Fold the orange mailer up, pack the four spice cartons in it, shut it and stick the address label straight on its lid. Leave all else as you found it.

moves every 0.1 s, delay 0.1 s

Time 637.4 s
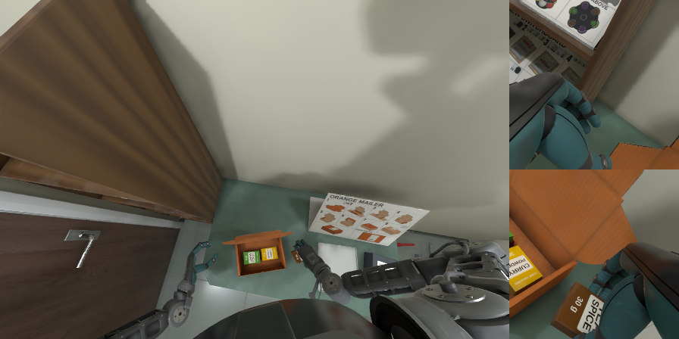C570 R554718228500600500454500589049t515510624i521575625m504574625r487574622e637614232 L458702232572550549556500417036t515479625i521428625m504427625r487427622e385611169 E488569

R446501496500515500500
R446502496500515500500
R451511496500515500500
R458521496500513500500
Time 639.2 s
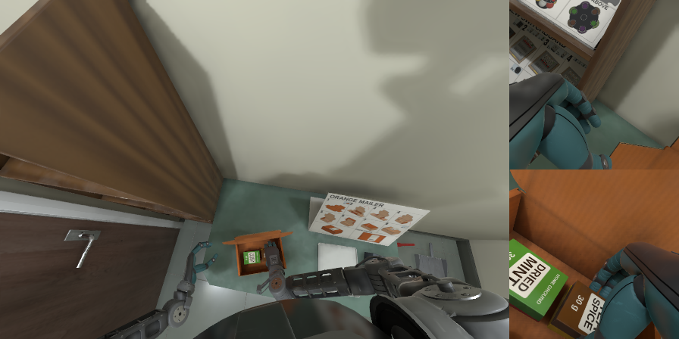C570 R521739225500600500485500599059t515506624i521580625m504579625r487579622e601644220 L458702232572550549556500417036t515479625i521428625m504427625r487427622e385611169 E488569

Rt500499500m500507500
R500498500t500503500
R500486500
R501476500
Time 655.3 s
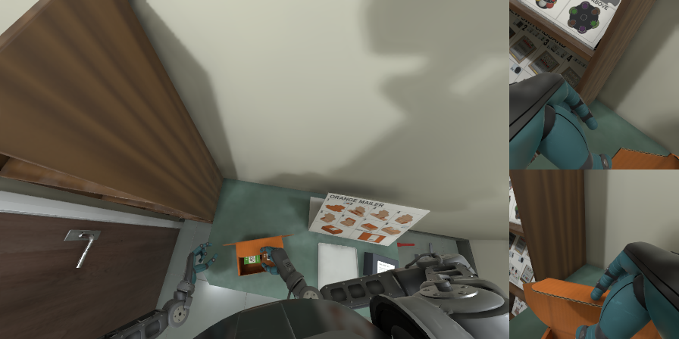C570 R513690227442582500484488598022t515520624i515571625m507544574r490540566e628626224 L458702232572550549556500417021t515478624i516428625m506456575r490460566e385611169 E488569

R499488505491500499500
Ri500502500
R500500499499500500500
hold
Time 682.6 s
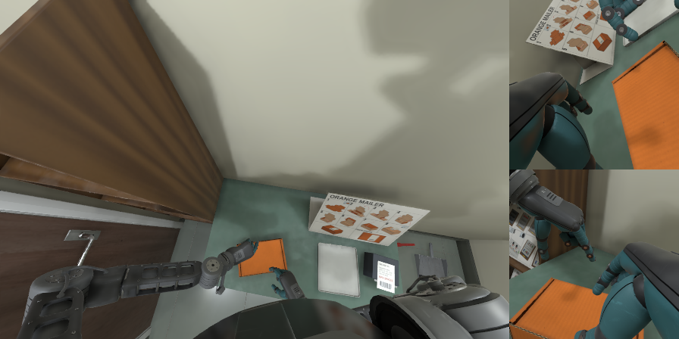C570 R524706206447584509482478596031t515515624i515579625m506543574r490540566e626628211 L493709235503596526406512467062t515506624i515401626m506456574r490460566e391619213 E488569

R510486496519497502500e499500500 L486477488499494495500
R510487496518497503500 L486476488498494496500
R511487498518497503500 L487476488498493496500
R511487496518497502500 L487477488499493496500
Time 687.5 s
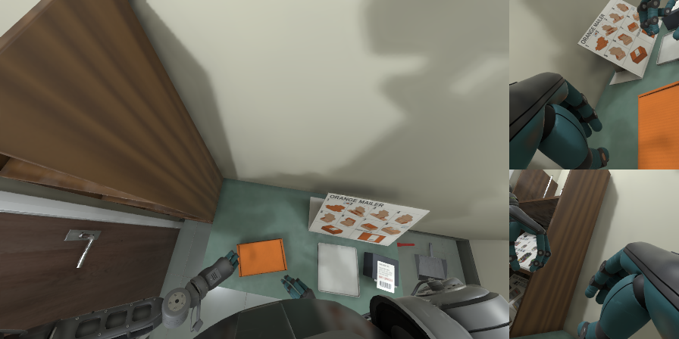C570 R534691204437558552479423561028t515526624i523568625m506569625r490540565e626628209 L479686223512597523419523446022t515471624i521435625m504433625r488435622e375600189 E488569

Rm500501500 Lt500500501i501500500m499500500
Rt500498500m500501500 Lt500498500i500501500m500500501
Lt499503501i500499501
Lt500504501i500499501
hold
Li500499500
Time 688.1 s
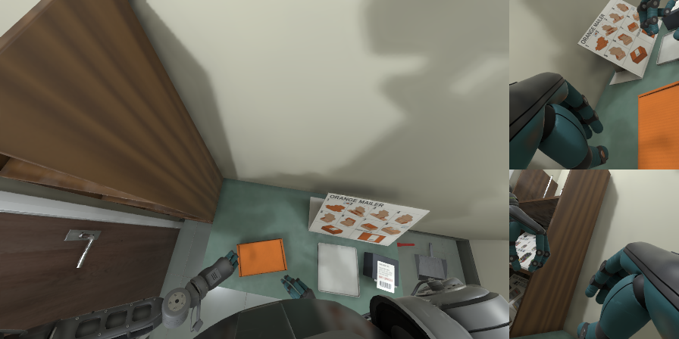C570 R534691204437558552479423561032t515523624i523570625m506570625r490540566e626628209 L479686223512597523419523446019t515469624i521436626m504435625r488435622e375600189 E488569

Lt500501500
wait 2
B499496497
B496489491
B492481484
B489472477
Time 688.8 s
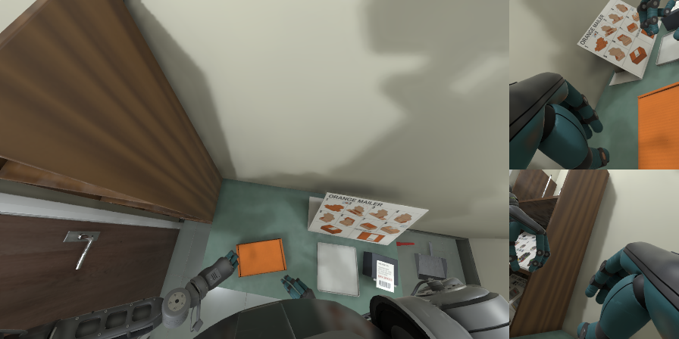C569 R526689206438558553480423561032t515523624i523570625m506570625r490540566e618625209 L472683226513597523418523448021t515471624i521436625m504435625r488435622e368597194 E488569

B487464471
R502499501 B485457466
B484451461
B484445457
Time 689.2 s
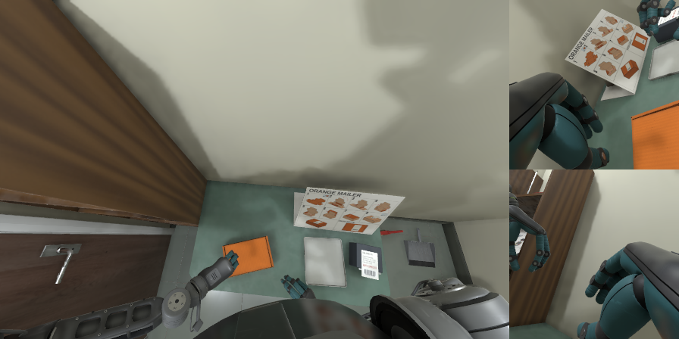C569 R528691203438558553481423561032t515523624i523570625m506570625r490540566e620628205 L474686223513597523418523448021t515471624i521436625m504435625r488435622e369600191 E488569

B484440453
B485435450
B487432448
B490430448
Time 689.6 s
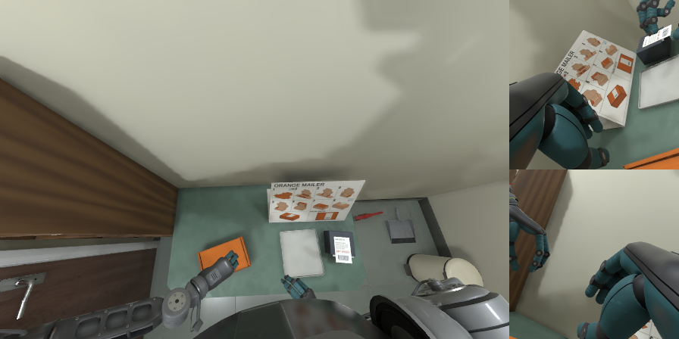C569 R533689208438558553481423561032t515523624i523570625m506570625r490540566e625626210 L479684228513597523417523449021t515471624i521436625m504435625r488435622e374598197 E488569

B493429448
B495430448
B497433449
B500436452
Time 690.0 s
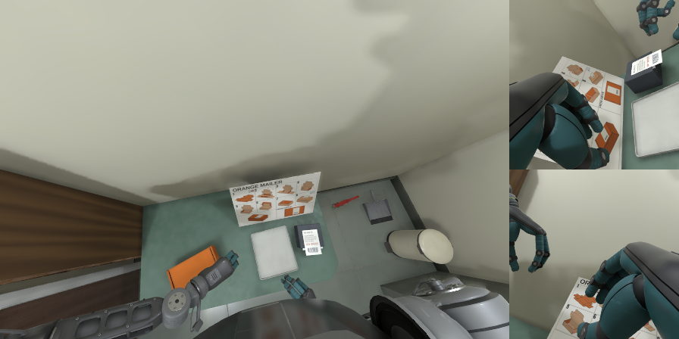C568 R535688209439558554481423561032t515523624i523570625m506570625r490540566e626624210 L480682229513597523417523449021t515471624i521436625m504435625r488435622e375597198 E488569

B503441455
B505447459
B506454464
B505461470
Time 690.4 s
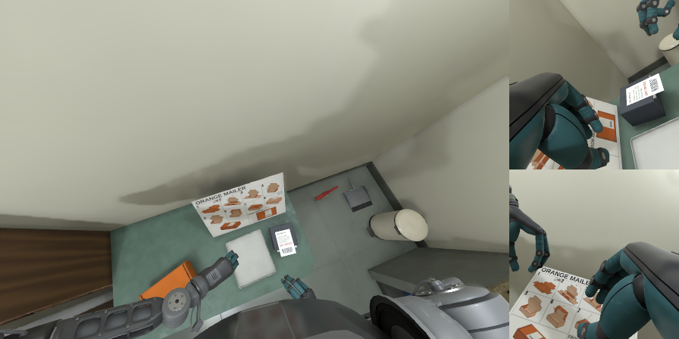C569 R530689208438558552480423561032t515523624i523570625m506570625r490540566e621625211 L475684227512597523418523447021t515471624i521436625m504435625r488435622e370598194 E488569

B505468476
B505477482
B503485488
hold
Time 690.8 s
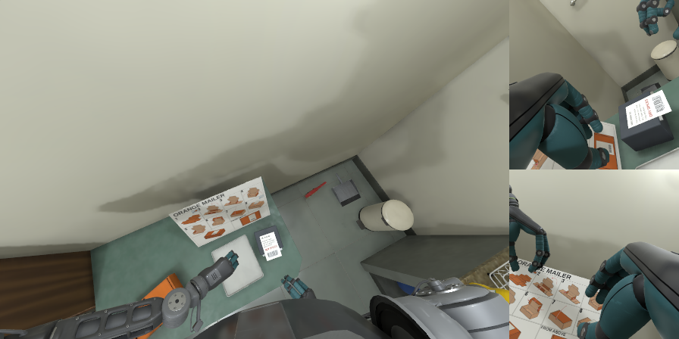C570 R536695206437558552480423561032t515523624i523570625m506570625r490540566e627631210 L481689225512597523419523447021t515471624i521436625m504435625r488435622e376604192 E488569

hold
hold
hold
hold
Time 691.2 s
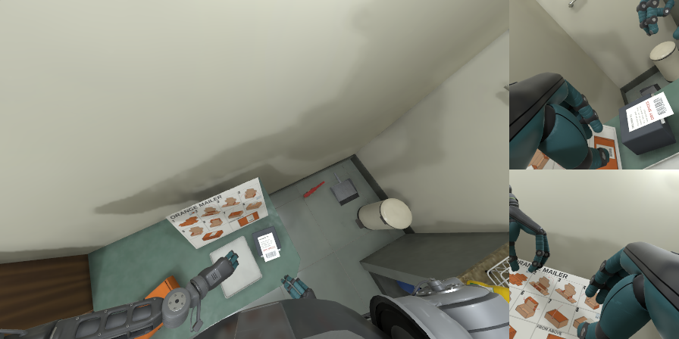C569 R532690205438558553480423561032t515523624i523570625m506570625r490540566e624626208 L478684225512597523418523448021t515471624i521436625m504435625r488435622e373599193 E488569

hold
hold
hold
R500504500e500504500 L500504500e500504500
R500511500e500511500 L500511500e500511500
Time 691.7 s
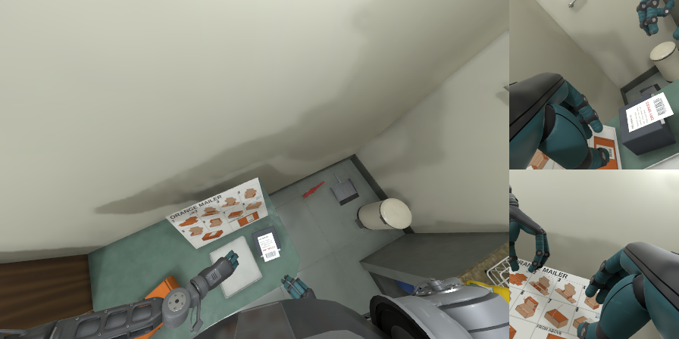C569 R532690205438558553480423561032t515523624i523570625m506570625r490540566e624626208 L478684225513597523418523448021t515471624i521436625m504435625r488435622e373599193 E488569

R500518500e500518500 L500518500e500518500
R500524500e499522499 L500524500e501523500
R500527500e497524499 L500527500e501525501
R500524500e499522500 L500523500e501523501
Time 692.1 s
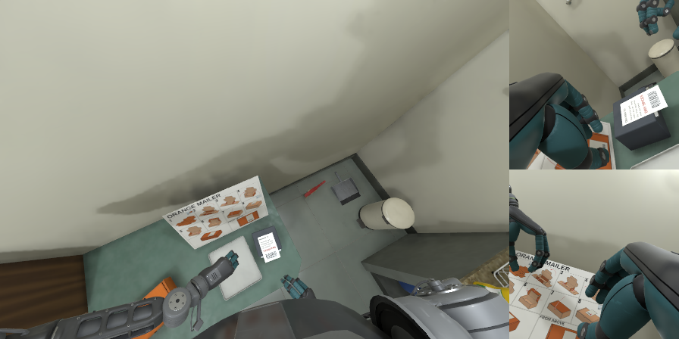C569 R529691207437558552479423561032t515523624i523570625m506570625r490540566e620625211 L474686226512597523419523447021t515471624i521436625m504435625r488435622e370598192 E488569

R500521500e500521500 L500521500e500521500
R500520500e500521500 L500520500e500521500
R500521500e500521500 L500521500e500522500
R500521500e500521500 L500521500e500521500
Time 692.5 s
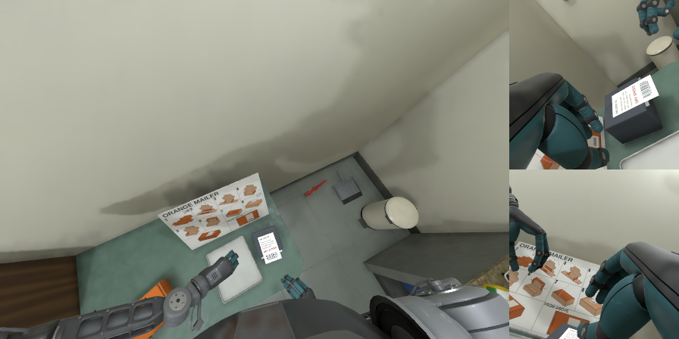C569 R531690208437558552480423561032t515523624i523570625m506570625r490540566e622624212 L476684227512597523419523447021t515471624i521436625m504435625r488435622e372597194 E488569

R500517500e502519501 L500517500e499519499
R500509500e503513501 L501509500e499513499
L500503500
hold
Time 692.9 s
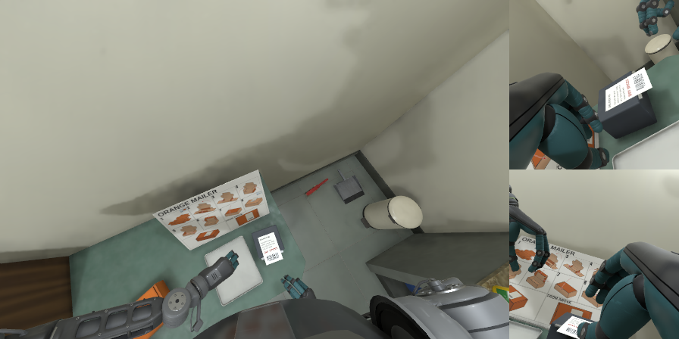C569 R528692208438558552480423561032t515523624i523570625m506570625r490540566e620629212 L474687228513597523418523447021t515471624i521436625m504435625r488435622e369601195 E488569

hold
hold
R499503501501500500500
R496512504505500501500
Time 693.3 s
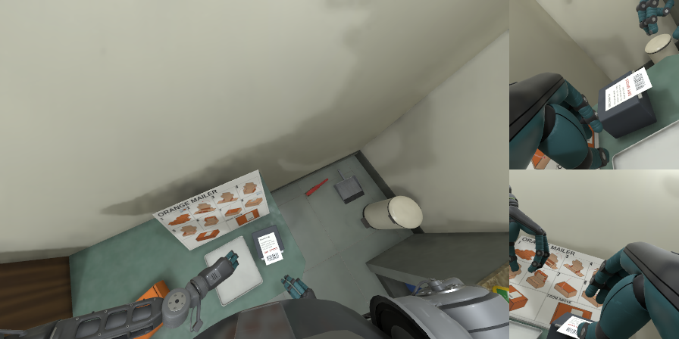C569 R528692208438558552480423561032t515523624i523570625m506570625r490540566e620629212 L473687228512597523418523447021t515471624i521436625m504435625r488435622e369601194 E488569

R493522508509500503500 L500500500
R491526511511500504500
R492525513512500504500
R493522516514499504500
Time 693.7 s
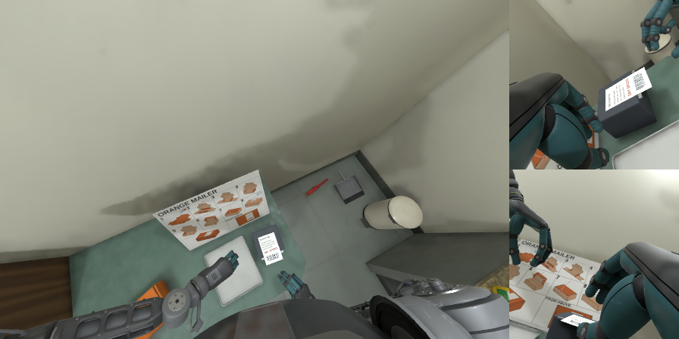C569 R525701212435548560483415550032t515523624i523570625m506570625r490540566e612635210 L473687228512597523418523447021t515471624i521436625m504435625r488435622e369601194 E488569

R493518517514500505500
R494511516510500503500
R495504513504500501500
R497501512502500500500
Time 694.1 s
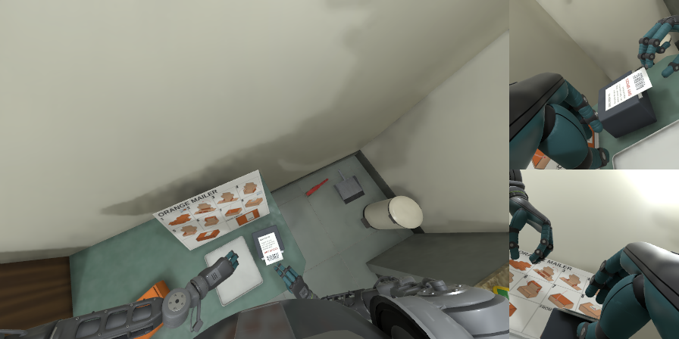C569 R522706219433533566488407534032t515523624i523570625m506570625r490540566e600642211 L473687228512597523418523447021t515471624i521436625m504435625r488435622e369601195 E488569

R497501512
R496502511501500501500
R496502510501500501500e497503508
R497501507e498502506
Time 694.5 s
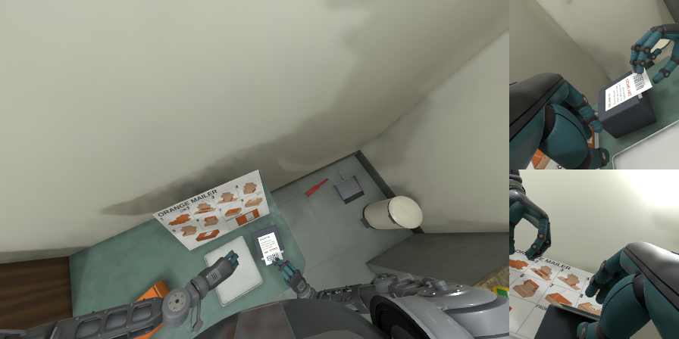C569 R521707224432531567489406533032t515523624i523570625m506570625r490540566e599643213 L473687228512597523418523447021t515471624i521436625m504435625r488435622e369601195 E488569

Re500500503
hold
Rt500504500i500495500m500495500
hold
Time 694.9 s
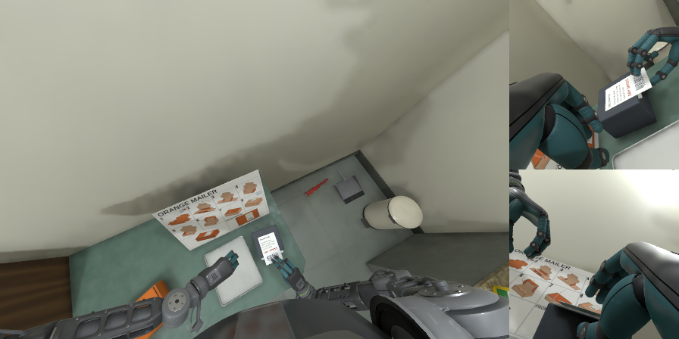C569 R520707226432531567489406532031t515523624i523570625m506570625r490540566e598643214 L473687228512597523418523447021t515471624i521436625m504435625r488435622e369601194 E488569

Rt500504500i500495500m500495500
Rt500503500i500495500m500495500
Rt500503500i500495500m500495500
Rt500503500i500495500m500495500
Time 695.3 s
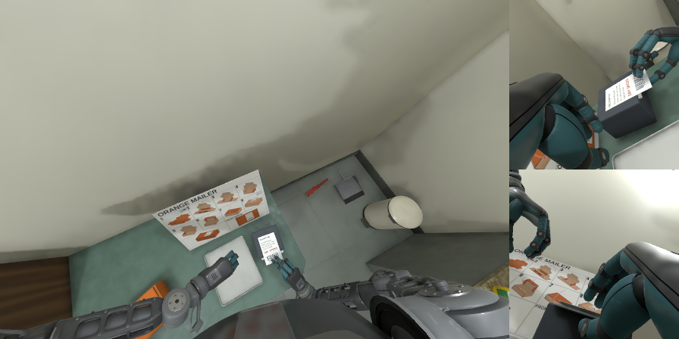C569 R520707226432531567489406532019t515528624i523563625m506563625r490540566e598643214 L473687228512597523418523447021t515471624i521436625m504435625r488435622e369601194 E488569

Rt500504500i500495500m500495500
Ri500495500m500495500
Rt500504500i500495500m500495500
Rt500504500i500495500m500495500
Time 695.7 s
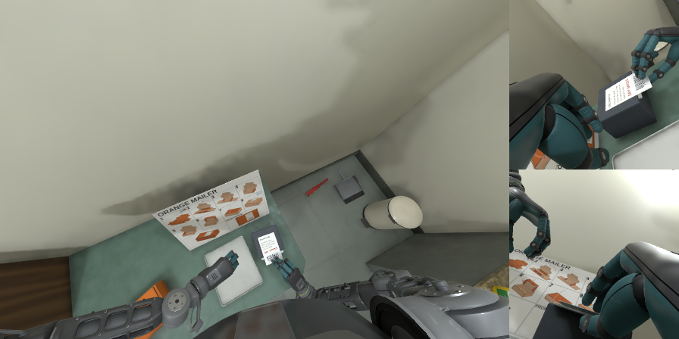C569 R520707226432531567489406532009t515532624i524557626m506557625r490540566e599643214 L473687228512597523418523447021t515471624i521436625m504435625r488435622e369601194 E488569

Rt500504500i500494500m500495500
Rt499504501m500499500
Rt499504500m500500499
Rt500505500i500499499
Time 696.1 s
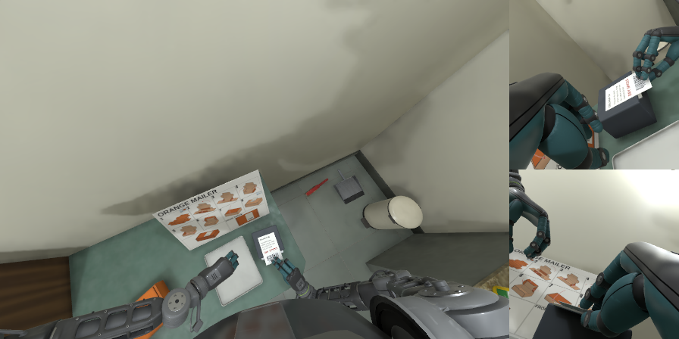C569 R520707225432531567489406532001t515537625i524551626m506554626r490540566e599643214 L473687228512597523418523447021t515471624i521436625m504435625r488435622e369601194 E488569

Rt500503499i499496499m500497499
R500500500t501508497i499494498m500494498r500500498
Rt501513495i498491497m499492497r500500497
R500499500t502515494i497491496m499492496
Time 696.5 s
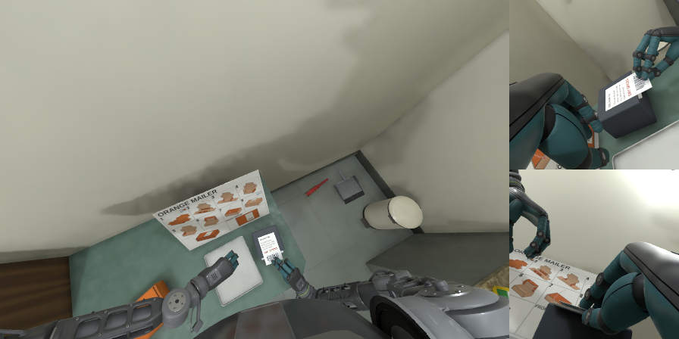C569 R520707226432531567489406532000t515539624i524550626m507553625r490540565e599643214 L473687228512597523418523447021t515471624i521436625m504435625r488435622e369601194 E488569

R500492499496500498500i497492497r500500497
R501484498493500497500t502514495r500500497
R502480497493500498500m499494497
R502480494494500498500r500501497
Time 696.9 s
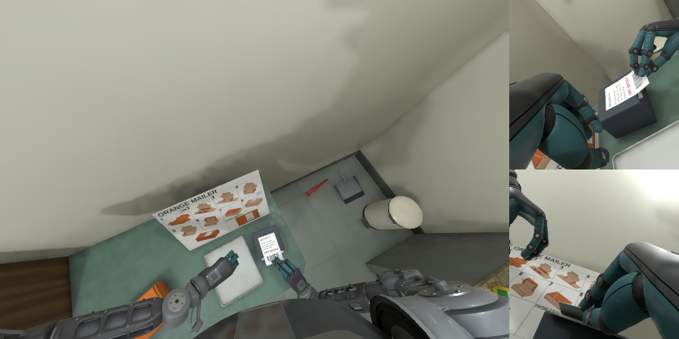C569 R520703225433537565487409538000t515540624i524549625m506552625r490540561e604641215 L473687228512597523418523447021t515471624i521436625m504435625r488435622e369601194 E488569

R501481495496500498500t501509497i499495498m500496498
R502481496497500499500r500501497
R502481496497500500500r500501497
R501481496497500500500t502510497
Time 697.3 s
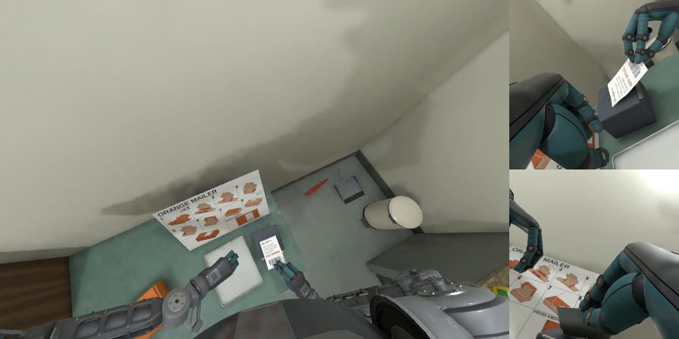C569 R521695223434542562485412544000t514539624i524548625m507552625r490541558e612635216 L473687228512597523418523447021t515471624i521436625m504435625r488435622e369601194 E488569

R501481497498500499500
R501481498498500499500e512491506
R501478498497500499500
R500474499495500499500
